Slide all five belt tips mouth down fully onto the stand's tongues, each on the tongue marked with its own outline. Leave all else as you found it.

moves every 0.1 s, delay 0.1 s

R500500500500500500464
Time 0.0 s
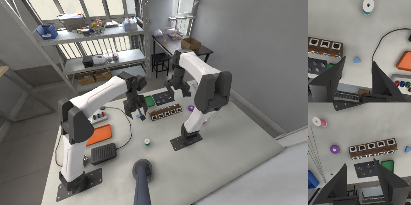C550 R535620368502600499407502464075 L475633337507600505406508467075

R499501503500499499500
R499503507500496499500
R495509518498488496500
R491518533494478491500
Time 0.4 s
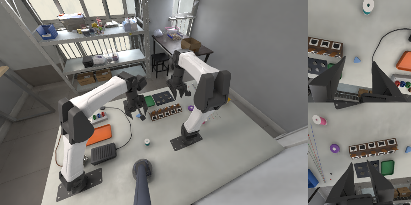C550 R534621370504600498409503459039 L475633337507600505406508467075

R484529545491468486500
R479538550488462484500
R474546548486459483500
R470551543486460483500
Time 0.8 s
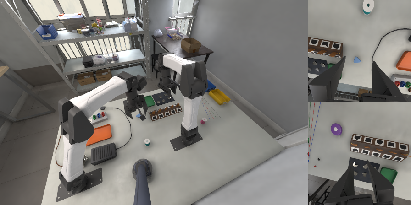C550 R524635387526596491438510422039 L475633337507600505406508467075

R472550534486464485500
R478543522487472487500
R487530510490482491500
R494517503494490495500
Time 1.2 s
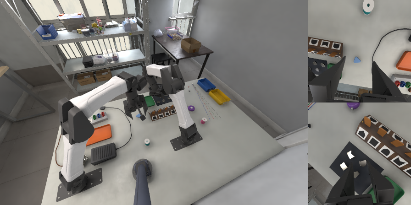C550 R515653395545589490473503404039 L475633337507600505406508467075

R499507500497496498500
hold
hold
hold
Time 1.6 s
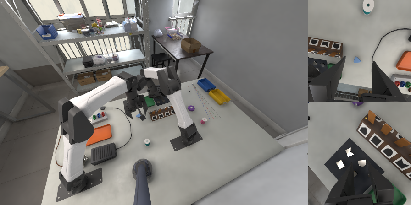C550 R514654395547588489476501403039 L475633337507600505406508467075

R501502500
R501505499
R502509497
R503513496
R502513497
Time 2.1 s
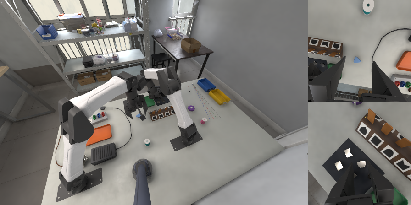C550 R515657394547587489476501403039 L475633337507600505406508467075

R501512498
R501509499500500499500
R501506500
R501503500
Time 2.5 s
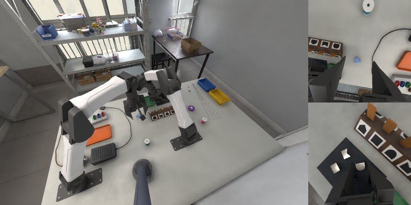C550 R515661393548587489476501403039 L475633337507600505406508467075

R500502500
R500502500500500500500
hold
R500502500500500500461
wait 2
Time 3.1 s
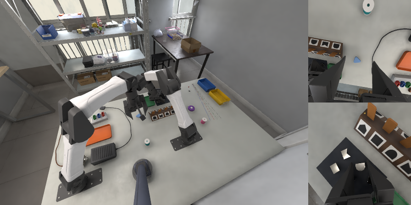C550 R515661393548587489476500403030 L475633337507600505406508467075

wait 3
R499499501501500501500
R499494500503501502500
R498484497509504505500
R498475493515507508500
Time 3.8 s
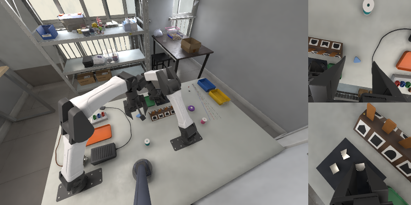C550 R515660393547588490475502403024 L475633337507600505406508467075

R499468487522510512500
R500466482527513516500
R501468477529515520500
R502473475528516522500
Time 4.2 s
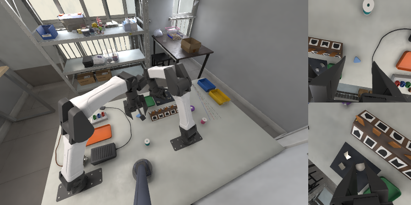C550 R515648390534594508463521409024 L475633337507600505406508467075

R503479474527515523500
R504483473526515525500
R503489473525514527500
R502495474524514528500
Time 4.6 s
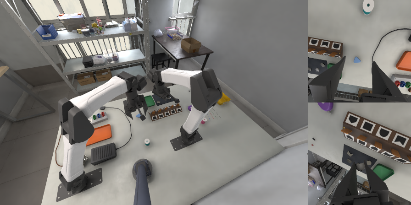C550 R517637380511592538438536430024 L475633337507600505406508467075

R501500476523513529500
R500503480522512530500
R497506483521511531500
R496509487519509531500
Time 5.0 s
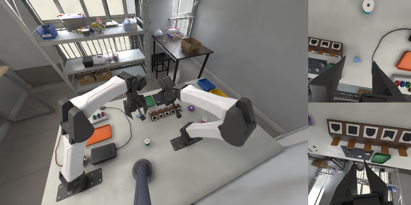C550 R520635370486573567414525455024 L475633337507600505406508467075

R495511491515506526500
R494511495511504520500
R496509498506503511500
R498505499503501505500
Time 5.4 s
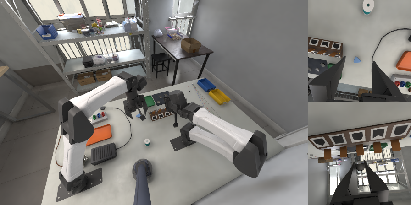C550 R520637366473554580407506465024 L475633337507600505406508467075

R499502500
hold
hold
hold
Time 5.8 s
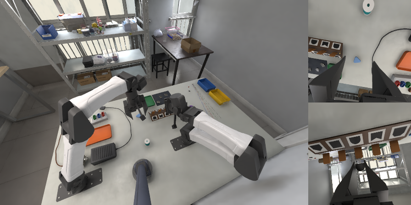C550 R520639366472550582406503466024 L475633337507600505406508467075

R499502500500500501500
R499505501
R499506501
R499506501
hold
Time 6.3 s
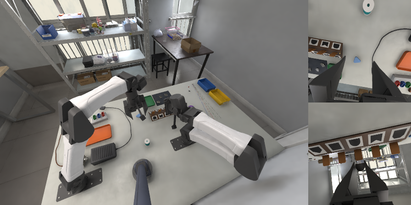C550 R519641366471550581406502465024 L475633337507600505406508467075

hold
R499500501
hold
hold
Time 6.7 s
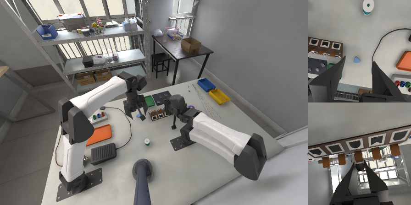C550 R519642366471550581406502465024 L475633337507600505406508467075

R500501501
R500503501
R499504500
R499505500
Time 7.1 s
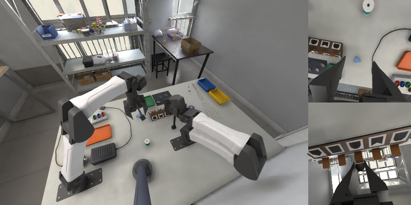C550 R519642366471550581406502465024 L475633337507600505406508467075

hold
R500503500499500500500
R500501500
hold
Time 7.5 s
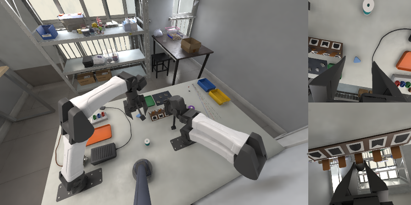C550 R519643366471550581406502465024 L475633337507600505406508467075

hold
R500503500
R500505499
R499506499
R499506500
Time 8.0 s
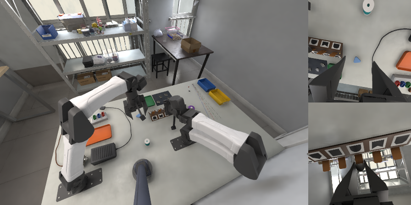C550 R519644366471551581406502465024 L475633337507600505406508467075

R500506500
hold
hold
R500501500500500500515
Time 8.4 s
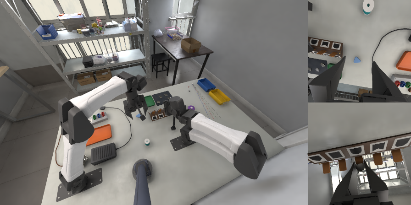C550 R519645366471551581406502466024 L475633337507600505406508467075

R500500500
hold
hold
hold
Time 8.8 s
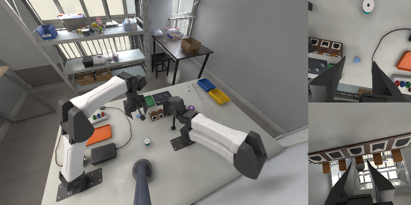C550 R519645366471551581406502466039 L475633337507600505406508467075

hold
R500498500
R500493500
R499484500498501501500
R498476500495502502500
R495470502488504504500
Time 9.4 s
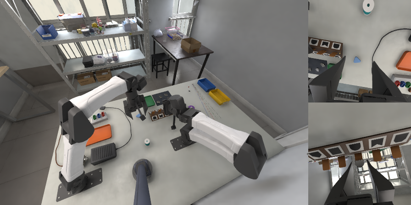C550 R519642367471551581406501466039 L475633337507600505406508467075

R492470503479508507500
R487474507469514511500
R484481512462519513500
R482487519459523515500
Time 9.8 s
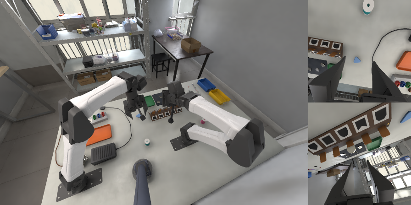C550 R516631371475574562403479486039 L475633337507600505406508467075

R482493525458526516500
R484502530458529516500
R487509535458532516500
R491518540458534515500
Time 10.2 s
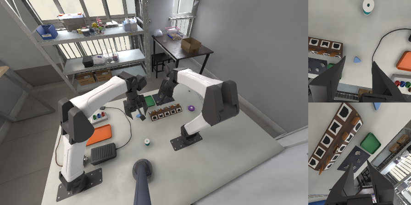C550 R512633383473593526414464536039 L475633337507600505406508467075

R495524544458535514500
R500532545459536513500
R504537543461535512500
R506539536467530510500
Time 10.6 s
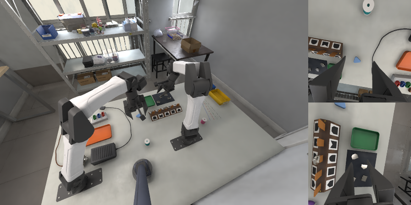C550 R512646398460591493448484584039 L475633337507600505406508467075

R506535526475522507500
R505524516485513504500
R503514508493507502500
hold
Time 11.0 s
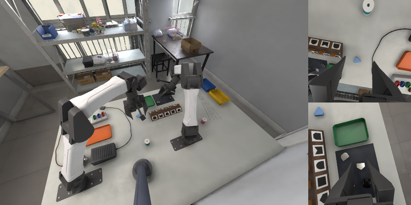C550 R514657404451585482467501594039 L475633337507600505406508467075

hold
hold
R500502500
R500505499500501501500
R501508499
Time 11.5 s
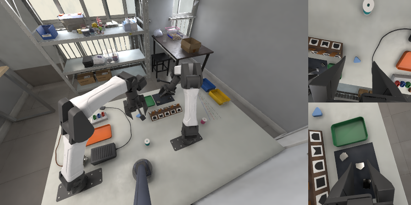C550 R514658404451585482467501595039 L475633337507600505406508467075

R501510499500502501500
R501508500
R500506500
hold
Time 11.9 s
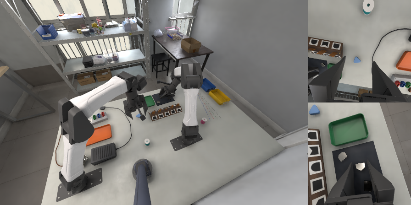C550 R515661404450585483469501595039 L475633337507600505406508467075

hold
R500501500500500500461
hold
hold
